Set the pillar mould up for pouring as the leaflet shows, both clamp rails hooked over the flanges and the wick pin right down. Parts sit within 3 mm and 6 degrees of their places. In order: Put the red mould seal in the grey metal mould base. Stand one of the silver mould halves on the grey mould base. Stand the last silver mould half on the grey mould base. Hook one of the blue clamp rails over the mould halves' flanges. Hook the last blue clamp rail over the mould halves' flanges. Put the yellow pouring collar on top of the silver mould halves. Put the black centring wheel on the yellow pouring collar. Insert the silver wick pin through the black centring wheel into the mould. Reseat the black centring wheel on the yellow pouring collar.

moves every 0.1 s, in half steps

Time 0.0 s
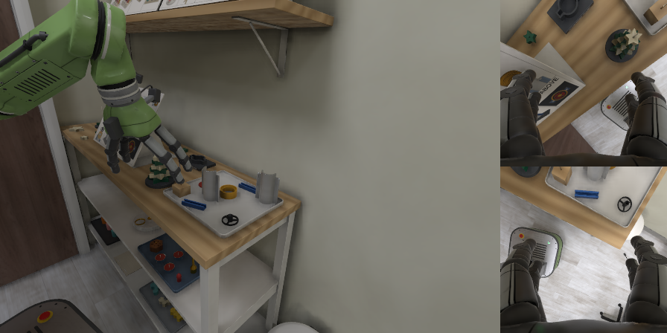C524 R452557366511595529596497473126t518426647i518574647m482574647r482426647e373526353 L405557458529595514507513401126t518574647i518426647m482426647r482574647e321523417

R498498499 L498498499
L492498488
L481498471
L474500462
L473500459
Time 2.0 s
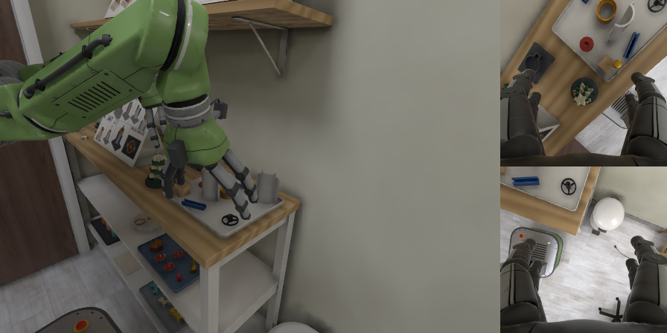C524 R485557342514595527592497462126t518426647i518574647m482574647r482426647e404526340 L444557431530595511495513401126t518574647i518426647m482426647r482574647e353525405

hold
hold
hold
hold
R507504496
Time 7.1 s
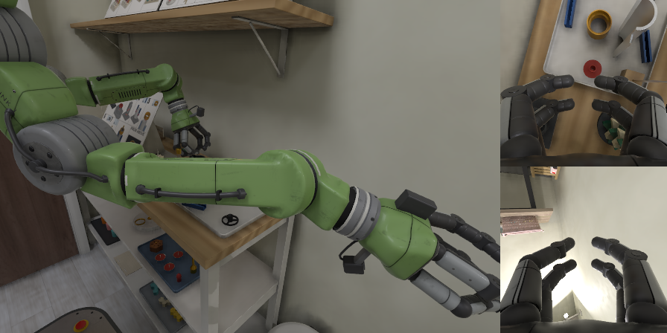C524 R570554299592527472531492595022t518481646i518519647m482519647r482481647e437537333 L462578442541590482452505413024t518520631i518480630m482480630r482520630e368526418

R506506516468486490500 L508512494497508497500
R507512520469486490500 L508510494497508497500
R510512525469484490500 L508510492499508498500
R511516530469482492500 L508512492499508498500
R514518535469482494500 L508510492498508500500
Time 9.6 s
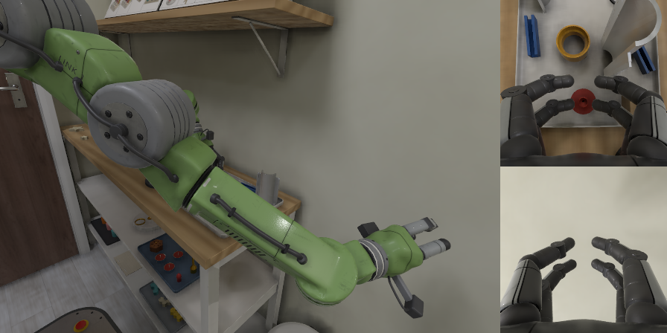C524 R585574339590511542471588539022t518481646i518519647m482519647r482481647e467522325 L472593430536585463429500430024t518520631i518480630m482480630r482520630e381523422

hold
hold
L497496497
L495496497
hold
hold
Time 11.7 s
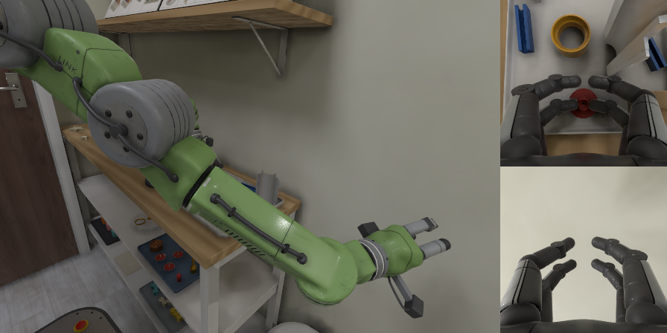C524 R585574338590511542471587539022t518481646i518519647m482519647r482481647e467522325 L472599430537585462428500431007t518512630i518490630m482485631r482515631e382523422

Lt500497500i500505500
Lt500496500i500505500
Li500504500
Lt500497500
Lt500497500
Lt500496500
Lt500498500
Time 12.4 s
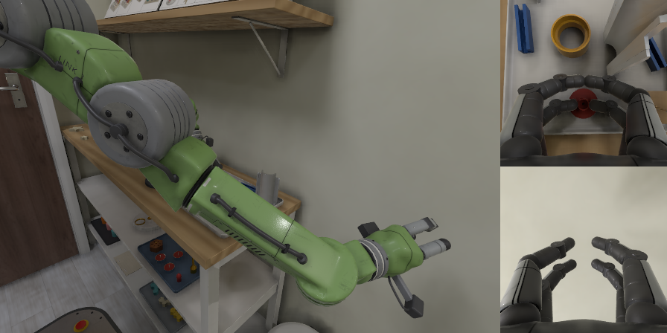C524 R585574338590511542471587539022t518481646i518519647m482519647r482481647e467522325 L472599430537585462428500431000t518507631i518494631m482485630r482516630e382523422

Lt500499498i500504497m500503499r500497499
Lt500498497i500508495m500507497r500493497
Lt500495495i500512492m500510495r500490495
R496496501498500500500t500498500i500502500m500502500r500498500 L498494501
R488494507492498500500 L498476501i500510494
R481492518484494500500t500498500i500502500m500502500r500498500 L497460505500498500500
R473490526476492498500 L489466520501486502500
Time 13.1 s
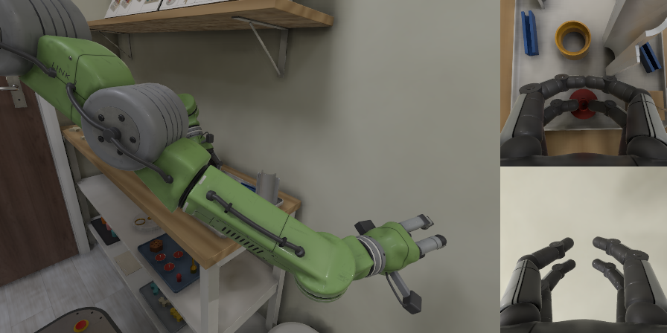C524 R583574340589514543470590533026t518479646i518521647m482521647r482479647e463524327 L472595431537585462428500430000t518507630i518496630m482486629r482514629e381523422

R467488531468492496500 L484478537503472505500
R464490534466492497500e447518522 L484488546504466507500
R466488535466492497500e454512519 L486490546504464507500e484510498
R466490535466490497500 L486492546503464503500
R466492535468488498500 L484496546504464501500
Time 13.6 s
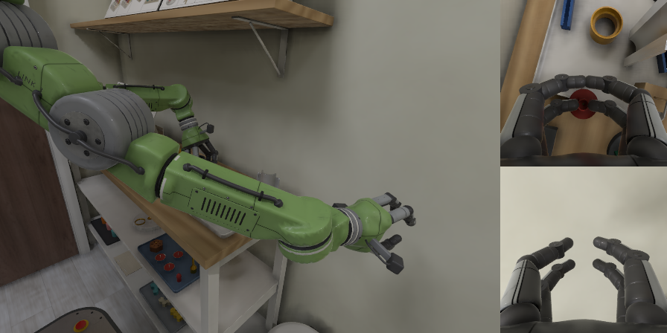C524 R575572350586526544471596500027t518479646i518521647m482521647r482479647e450527332 L469591443542588477453499412000t518507630i518496630m482486629r482514629e375526421

R469490533468486496500 L484492546504464499500
R467488533468484496500 L482494545504464499500
R467488533468484496500 L484494546502466499500
R466490535469484498500 L484492547502464499500
R468492535469484498500 L486492548502464500500
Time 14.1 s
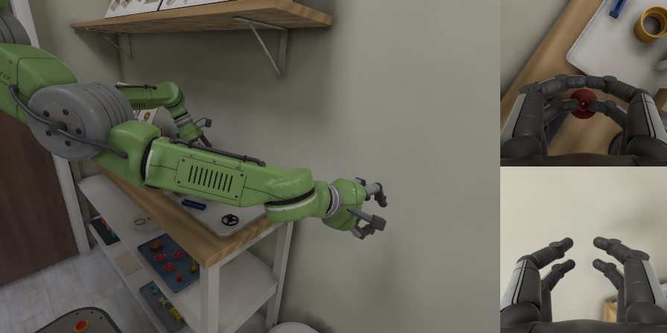C524 R566571359580538546475591467027t518479646i518521647m482521647r482479647e442525336 L466590456547588494485502401000t518507630i518496630m482486629r482514629e369528421

R468490535468484498500 L486494546500464500500i500509494
R469492533468482496500 L484494547500464500500
R467490533470482496500 L484492547500464500500
R466490535472480497500 L486492548501464496500
R467490533471478499500 L486492548501466494500
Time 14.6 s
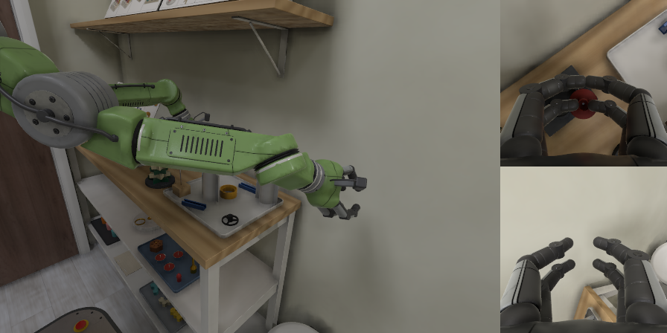C524 R558569369574550545485577439027t518479646i518521647m482521647r482479647e436522339 L462588470547588510519501402000t518507630i518496630m482486629r482514629e368527422

R467492533471478499500 L484494547501466494500
R468490535474478497500 L485494544500466492500
R468490535474478497500 L488504532501474494500
R469490533472478497500 L491514520501484496500
R467492533472476497500 L494512509
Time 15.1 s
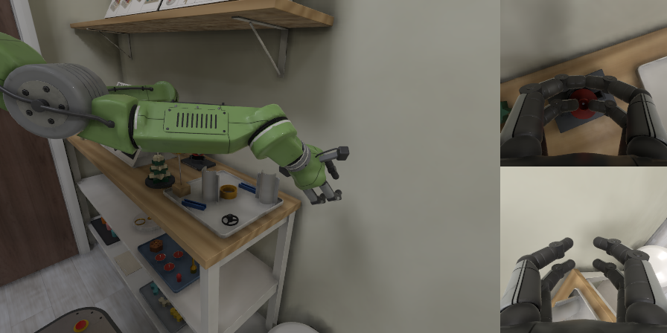C524 R550567378566561545501558419027t518479646i518521647m482521647r482479647e432520341 L460589481547585522544499410000t518507630i518496630m482486629r482514629e367528423

R466492535473474499500
R466492535475474500500 L498498500
R468490535478474498500
R468490535478472498500
R469490533478472498500
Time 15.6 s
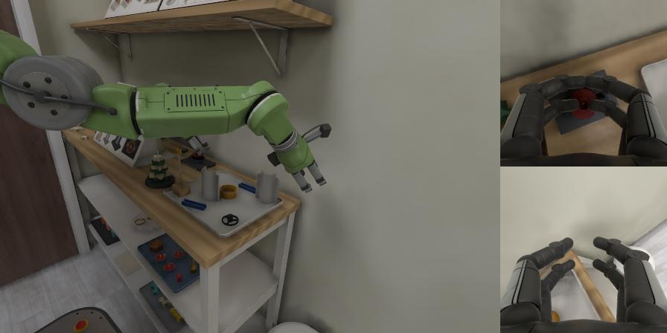C524 R541566388556571544524537410027t518479646i518521647m482521647r482479647e431517343 L459590481547585523544499410000t518507630i518496630m482486629r482514629e367528423

R475492527482478499500
R480494520488484499500
R487496511494490500500
hold
R498496500500500500500
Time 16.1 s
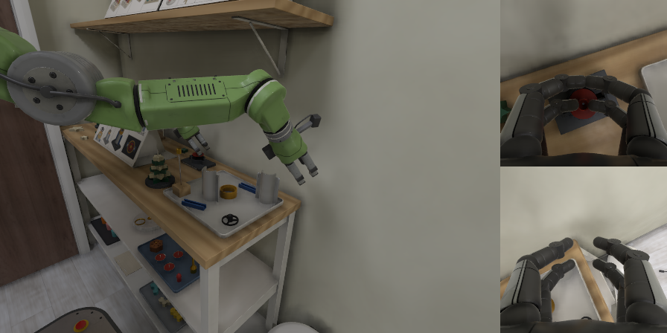C524 R537565393550575543536527411027t518479646i518521647m482521647r482479647e431516344 L459590481547585523544499410000t518507630i518496630m482486629r482514629e367528423

hold
R498498500
hold
hold
R496496499
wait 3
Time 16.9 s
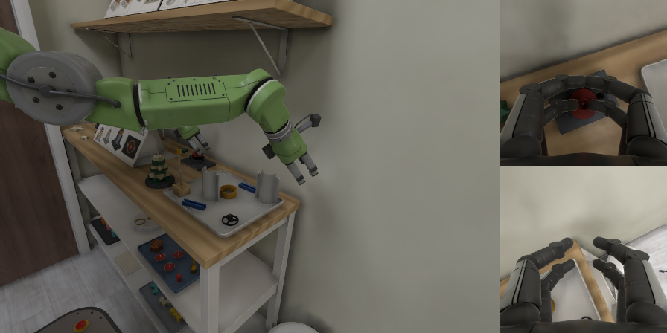C524 R537565393550575543535528411027t518479646i518521647m482521647r482479647e431516344 L459590481547585523544499410000t518507630i518496630m482486629r482514629e367528423

L498504500
L498508500502498500500
L496510499
L497510497
L497510497
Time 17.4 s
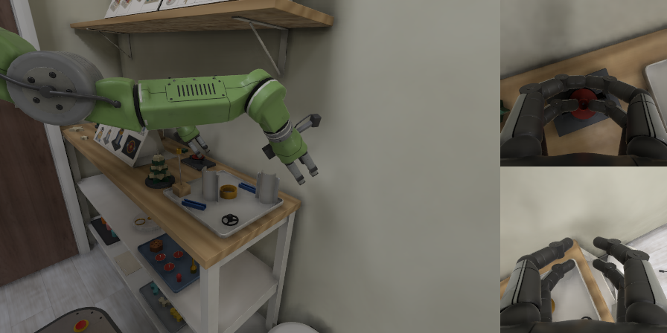C524 R537565393550575543535528411027t518479646i518521647m482521647r482479647e431516344 L459592481547585524545500411000t518507630i518496630m482486629r482514629e367529422

L498510500
L498512500
L496510499
L496506499
hold
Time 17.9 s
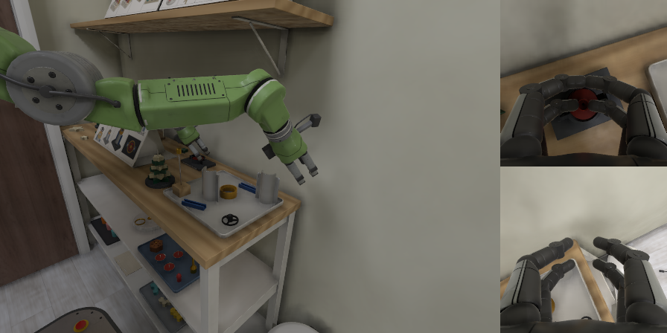C524 R537565392550575543535528411027t518479646i518521647m482521647r482479647e431516344 L459594481547585524545500411000t518507630i518496630m482486629r482514629e367529423

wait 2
Lt500496497i500507495m500507496r500493497
Lt500502499i500499498m500503499r500497499
Lt500508501i500490500m500498501r500502501
Lt500510501i500487501m500496501r500504501
Li500488502r500504502
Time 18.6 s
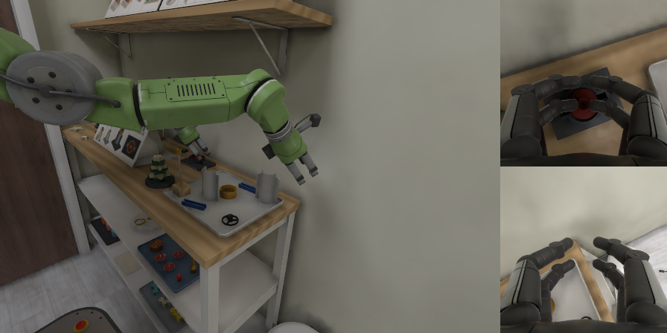C524 R537565392550575543535528411027t518479646i518521647m482521647r482479647e431516344 L459594481547585524545500411013t518516630i518487630m482485629r482515629e367529423

Lm500496501r500504502
Lt500501500m500496502
hold
L496494499r500504502
L496478499m500496502r500504503
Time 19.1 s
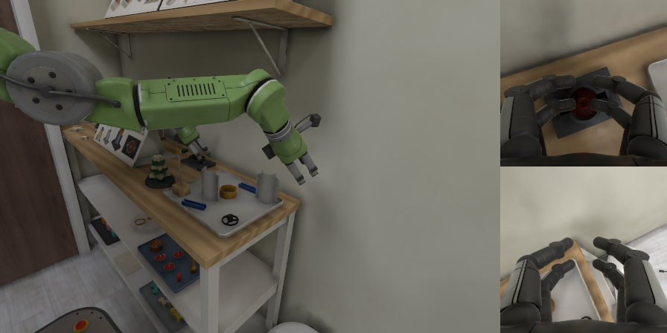C524 R537565393550575543535528411027t518479646i518521647m482521647r482479647e431516344 L459593481547585524545500411019t518518630i518483631m482481631r482518631e367529423

L498464500m500499501r500502501
L498458500m500501500r500499500
L498458500r500498499
L498458500m500502499
L498468500
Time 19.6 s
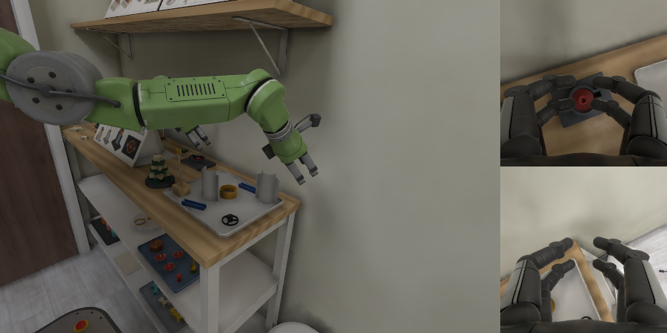C524 R537565392550575543535528411027t518479646i518521647m482521647r482479647e431516344 L459582481547585524545500411019t518518630i518483631m482482631r482518631e366527422

hold
hold
hold
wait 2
Lt500506506i500494506m500494506r500506506
Lt500522515i500476515m500476515r500523515
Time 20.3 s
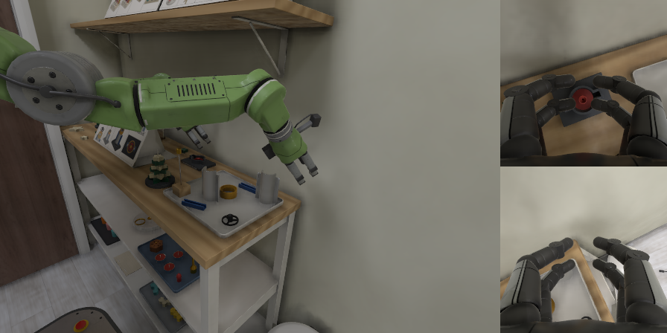C524 R537565392550575543535528411027t518479646i518521647m482521647r482479647e431516344 L459582481547585524545500411025t518521634i518480634m482480634r482520634e366527422

Lt500543517i500456517m500456517r500544517
Lt500547510i500451510m500451510r500549510
Lt500535502
Lt500518498i500482497m500482498r500518497
Li500494498r500506498
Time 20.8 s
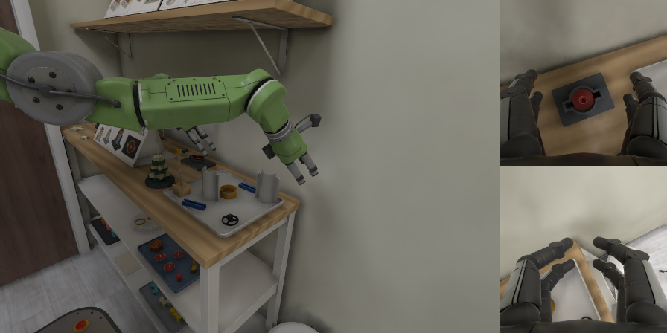C524 R537565393550575543535528411027t518479646i518521647m482521647r482479647e431516344 L459582481547585524545500411126t518573647i518427647m482427647r482573647e366527422

hold
R496498499t500502500i500497500m500497500r500503500 L496496499t500495500i500502500m500502500r500498500
R489498501495494503500i500496499m500496499r500504499 L493490496t500489500i500508500m500508500r500492500
R480496505488486505500t500506498i500491497m500491497r500509497 L489482493500502500500t500487500i500512500m500512500r500488500
R473496508482480506500t500501500i500499500m500499500r500501500 L484476490500506502500t500490500i500511500m500511500r500489500
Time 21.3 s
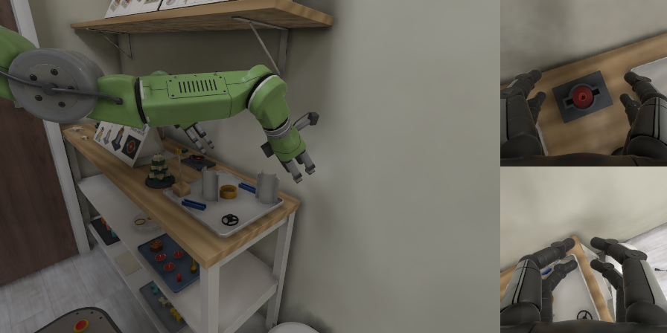C524 R534565393546579542541523412017t518482646i518516645m482516645r482484645e431515344 L458579480547585523544500410111t518562647i518436647m482436647r482564647e365527421

R466498510478476507500t500504499i500494499m500494499r500506499 L480468489500508502500t500493500i500511500m500510500r500489500
R464496511477474509500t500499502i500503502m500503502r500497502 L479468486500508500500t500495500i500511500m500510500r500489500
R462498511477474511500t500502499i500497499m500497499r500503499 L479466486500506500500t500496500i500511500m500510500r500489500
R462498513477474511500t500498501i500503501m500503501r500497501 L479468486500506502500t500495500i500511500m500510500r500489500
R462498511477474509500t500499500 L481468487500508502500t500494500i500511500m500511500r500489500
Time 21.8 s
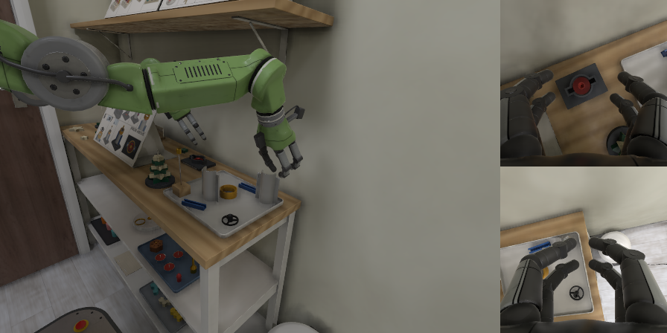C524 R524565396530590532560509421016t518483646i518515646m482515646r482485646e434511347 L453571476547586520538501407087t518554647i518452647m482450647r482548647e361527419

R462498513482472506500i500503501m500503501r500497501e507502512 L481468487500508502500t500492500i500511500m500511500r500489500
R460498512484468504500e502506509 L479468484498506501500t500492500i500512500m500511500r500489500
R458498512487466503500e497504505 L477470484498506501500t500492500i500512500m500511500r500488500
R458498512492466500500 L477472486500508500500t500492500i500512500m500512500r500488500
R456502511492466500500 L473480483500508500500t500492500i500512500m500512500r500488500
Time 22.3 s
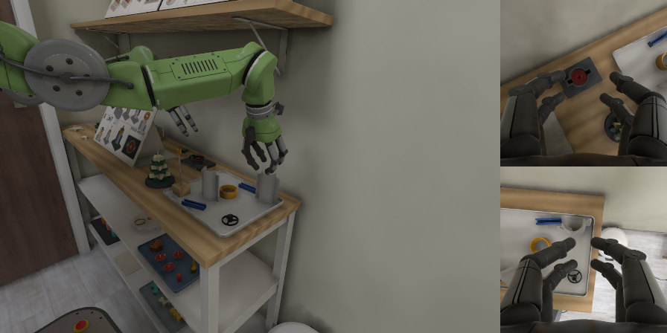C524 R513565400519594528581501442020t518482646i518518646m482518646r482482646e432512348 L447563472548586517531501405058t518542647i518468647m482466647r482532647e357526417

R453500513492464500500 L474480481500508502500t500490500i500512500m500513500r500488500
R453498513492464500500 L473482483500508502500t500488500i500506500m500506500r500494500e487506493
R456500511492466500500 L472488480500508500500t500488500i500505500m500506500r500495500
R455500513493464502500 L470492480500508500500t500487500
R457498514496464501500 L471492478498508501500t500497499i500507498m500509498r500493498
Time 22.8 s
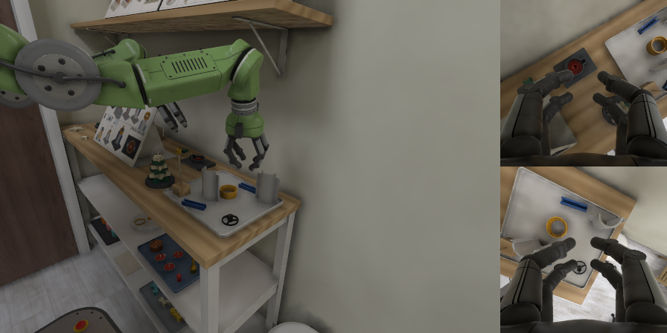C524 R501565404510596526596498473020t518482646i518518647m482518647r482482646e429512348 L440560467549586513524501403031t518524647i518478647m482477647r482522647e351528413

R455500513498464501500 L469496477498508501500t500498500i500501500m500502500r500499500
R456500511498464501500 L467498477500508500500t500498500
R456500511498464501500 L467500477500508500500
R455500513498464501500 L467498477500508502500m500499500r500501500
R455500513496464501500 L467498475500508502500
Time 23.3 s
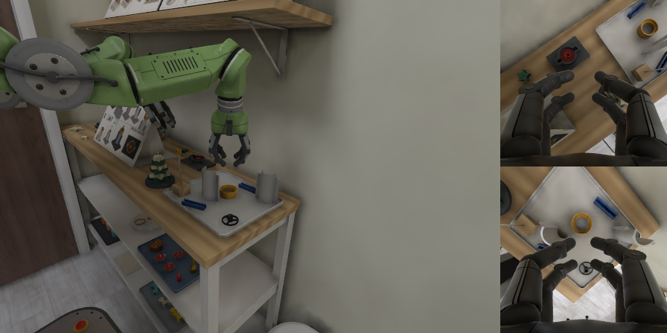C524 R489566408501597525600498507020t518482646i518518647m482518647r482482646e426512348 L431559461549587509517501401027t518522647i518479647m482479647r482521647e345529409

R456500511497466503500 L467498477500508500500
R458500512503466505500 L467498477498508500500
R458500512507466504500 L467498477498508500500
R458500510511466505500 L467498475500508500500
R458500510511466507500 L467496475500508500500
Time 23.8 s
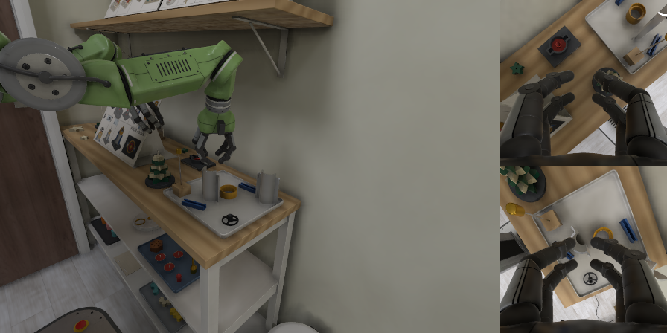C524 R477566411489595528592500538020t518482646i518518647m482518647r482482646e423512347 L422559454550586505509501400027t518522647i518479647m482479647r482521647e337529403

R460500510511466507500 L469494477500508500500
R460504510511468507500 L469496477500508502500
R471512507507476506500 L474498481498508501500
R483520504505486503500 L481498485
R491514502 L490498491500502500500
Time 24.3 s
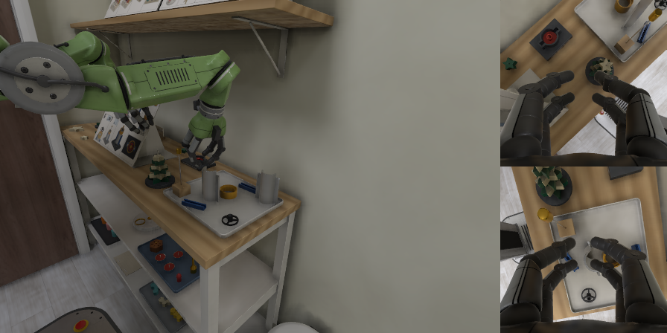C524 R469569414478593531582500558020t518482646i518518647m482518647r482482646e422514347 L416558449550587502503500400027t518522647i518479647m482479647r482521647e332528398

Re503532503 L495498497
R499500498500500500500
hold
hold
hold
R500508500
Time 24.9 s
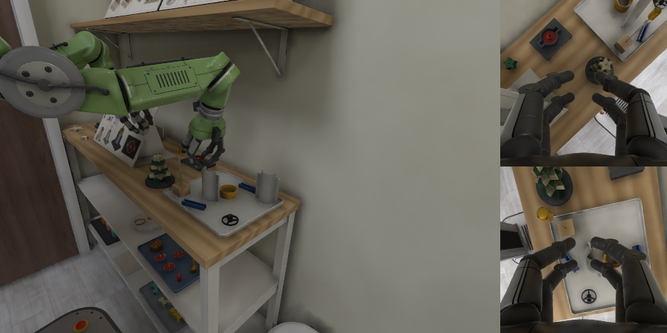C524 R469570414478593531582500558020t518482646i518518647m482518647r482482646e422515347 L415558449550587502503500400027t518522647i518479647m482479647r482521647e332528397

R500520500500498500500
R500526500
R502524499500498500500
R500516498
R499508498
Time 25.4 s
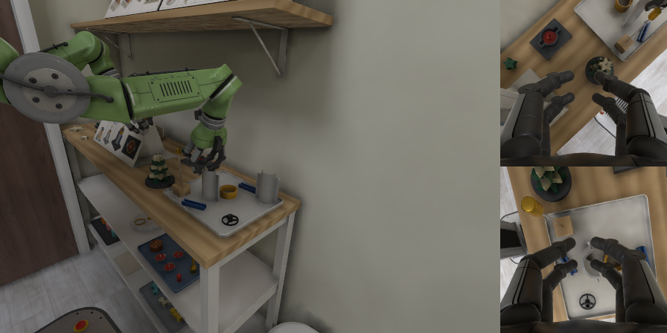C524 R470576414478593530581500559020t518482646i518518647m482518647r482482646e423517348 L415558449550587502503500400027t518522647i518479647m482479647r482521647e332528397

hold
R498500500
hold
Rt500504500i500495500m500495500r500505500
hold
Rt500504500i500495500m500495500r500505500
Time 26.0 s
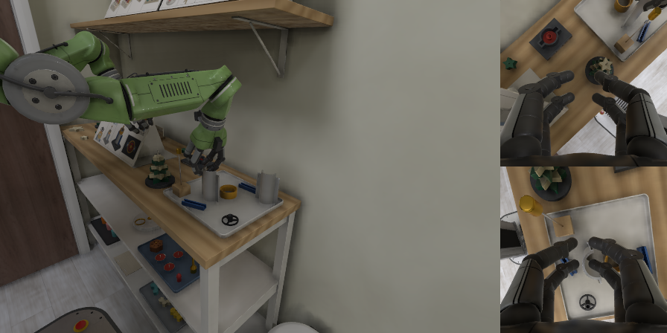C524 R470576414478593530581500559013t518485646i518514647m482514647r482486647e423517348 L415558449550587502503500400027t518522647i518479647m482479647r482521647e332528398

Rt500504500i500495500m500495500r500505500
Rt500504500i500495500m500495500r500505500
Rt500504500i500495500m500495500r500505500
Rt500504500i500495500m500495500r500505500
Rt500504500i500495500m500495500r500505500
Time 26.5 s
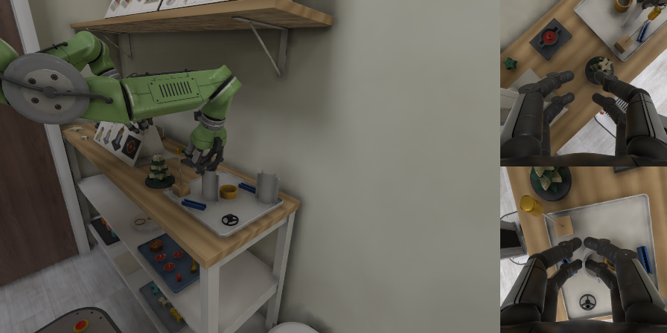C524 R470576414478593530581500559000t518491646i518507647m482509647r482491647e423517347 L415558449550587502503500400027t518522647i518479647m482479647r482521647e331528397

Rt500504501i500496500m500500499r500500499
Rt500502500i500499500m500498499r500502499
Rt500504498i500492496m500490496r500510496
Rt500511494i500482490m500480491r500520491
Rt500517490i500473484m500472484r500529484
Rt500518489i500473483m500471482r500530482
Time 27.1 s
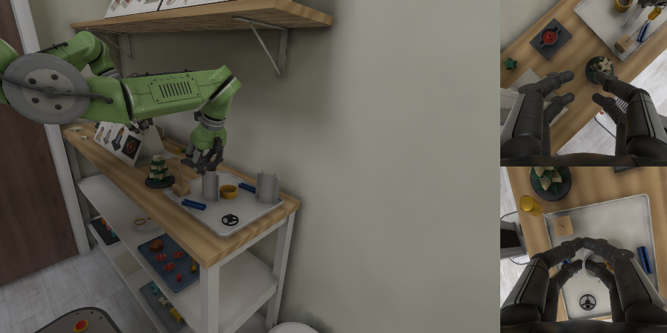C524 R470576414478593530581500559000t518494646i518504646m482507647r482493647e423517347 L415558449550587502503500400027t518522647i518479647m482479647r482521647e331528397

R498486500m500471482
R498464501t500517490
R491450520
R481450551501502502500
R473460574
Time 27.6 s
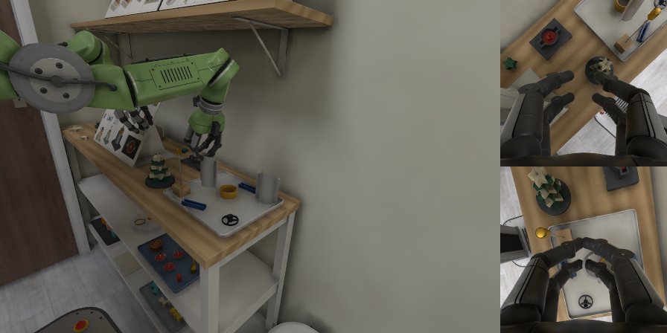C524 R467566421477592531581501558000t518494645i518504646m482507646r482493647e424514350 L415558449550587502503500400027t518522647i518479647m482479647r482521647e331528397

R469478587501502502500
R468490593
R466494592503502503500
R466494592
R466494592504502501500 L499498498
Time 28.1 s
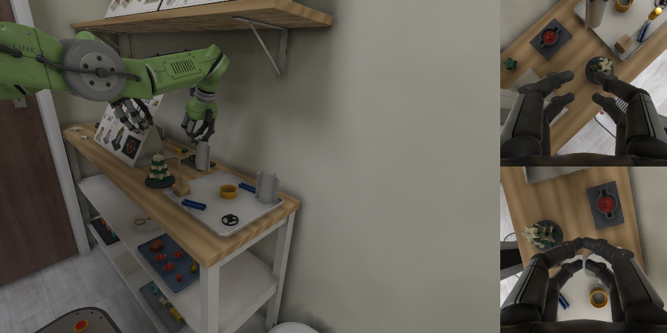C524 R459564447476592532582502557000t518494645i518504646m482507646r482493647e429511363 L415558449550587502503500400027t518522647i518479647m482479647r482521647e331528397

R466494592504504501500
R466494592504504501500
R468494593504502501500
R468494593504502501500
R472498576504504501500
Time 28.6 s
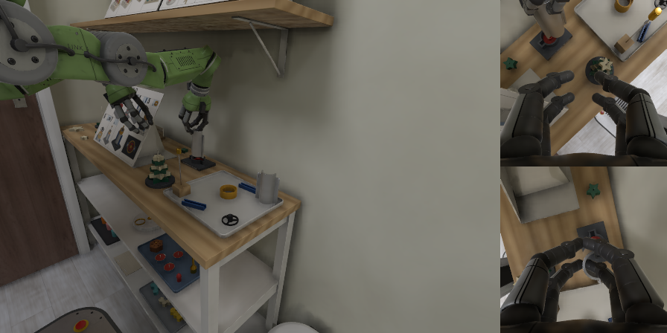C524 R450563473475591534583503556000t518494645i518504646m482507646r482493646e432507381 L415558449550587502503500400027t518522647i518479647m482479647r482521647e331528397

R481510549504502501500
R492514523
R499508506
hold
Re499524496
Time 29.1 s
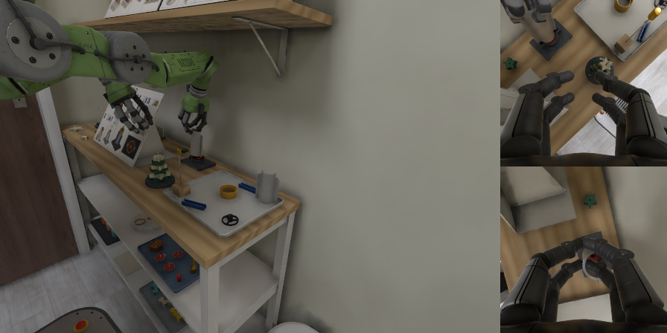C524 R449565478474590535583502555000t518494645i518504646m482507646r482493646e433506386 L415558449550587502503500400027t518522647i518479647m482479647r482521647e331528397

hold
hold
hold
hold
R499498496
R501498494
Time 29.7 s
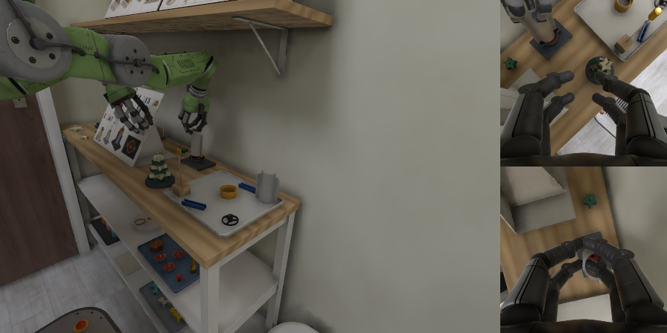C524 R449565478474590535583502555000t518494645i518504646m482507646r482493646e433507386 L415558449550587502503500400027t518522647i518479647m482479647r482521647e331528397

hold
hold
hold
hold
R499502498502498499500
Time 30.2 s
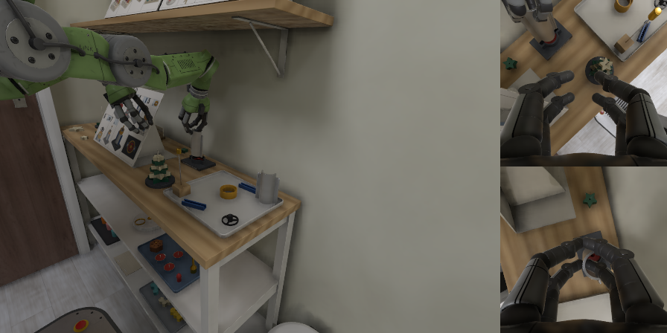C524 R449565478474590535583502555000t518494645i518504646m482507646r482493646e433508385 L415558449550587502503500400027t518522647i518479647m482479647r482521647e331528397

R499506498504496499500
R501508496504496499500
R501508496505496497500
R500510498
R500510498
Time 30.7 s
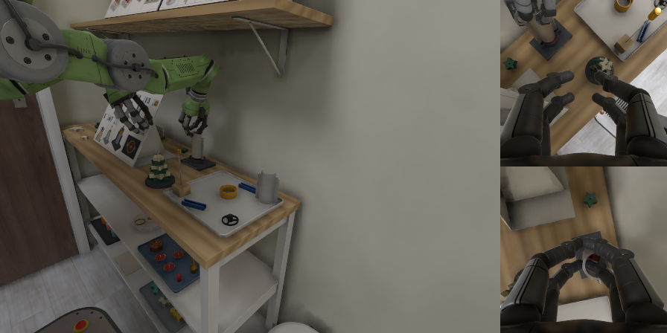C524 R449568478475589537581499558000t518494645i518504646m482507646r482493646e432510384 L415558449550587502503500400027t518522647i518479647m482479647r482521647e331528397

R500506498
R501502496
R503500495
R503500495
R499502498497500497500
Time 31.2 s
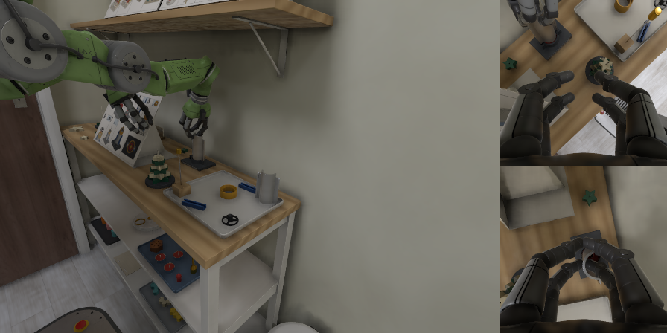C524 R450570477475589537581499558000t518494645i518504646m482507646r482493646e433510384 L415558449550587502503500400027t518522647i518479647m482479647r482521647e331528397

R494506500495500495500
R488512505494500492500
R486516507492500490500
R491510504
R496502499499500498500
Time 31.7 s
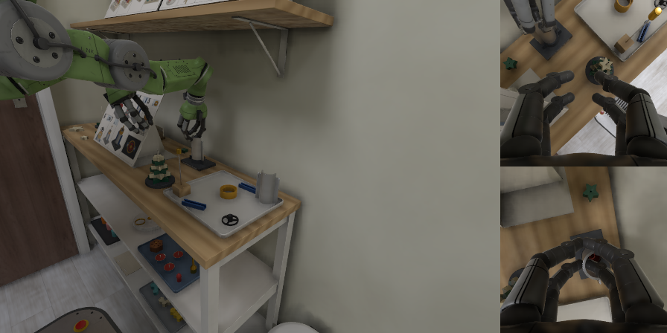C524 R448573479480593532581497558000t518494645i518504646m482507646r482493646e431509387 L415558450550587502503500400027t518522647i518479647m482479647r482521647e331528397

Re501510504
hold
R500500498
Rm500472483r500528483
Rt500511494i500482489m500479488r500521488
Rt500501498i500497497m500494496r500506496
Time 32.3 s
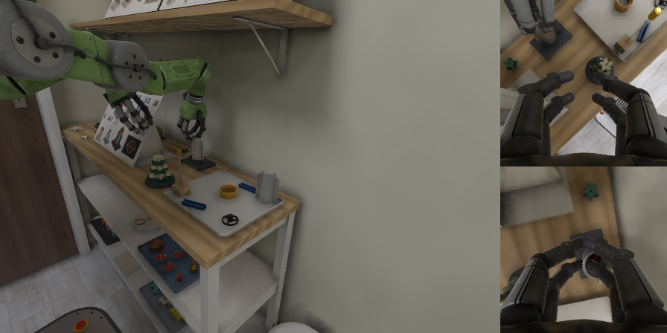C524 R448573479480593532581497558000t518494645i518504646m482507646r482493646e431510387 L415558449550587502503500400027t518522647i518479647m482479647r482521647e331528397

Rt500493501i500508501m500505500r500495500
Rt500493501i500509501m500507500r500493500
Rm500507501r500493501
Rm500504501
Rm500501500r500499500
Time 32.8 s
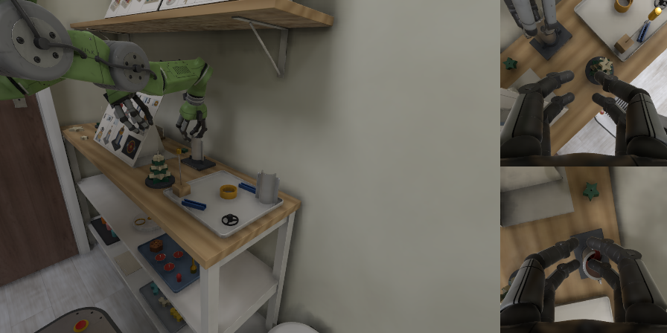C524 R448573479480593532581497558010t518487646i518513646m482514647r482486647e431510387 L415558449550587502503500400027t518522647i518479647m482479647r482521647e331528397

R499494498
R499476498
R501458496500498498500t500497500i500503500m500503500r500497500
R509464488502488492500t500496500i500505500m500504500r500496500
R518478480504476485500t500496500
